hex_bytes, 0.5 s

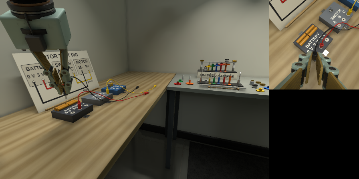R -254 129 475, -9 89 45, 99 2 16, 12. Camera 283, -1 29 96, 100 2 0

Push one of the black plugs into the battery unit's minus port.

80184B9CA8A8A25696FFF
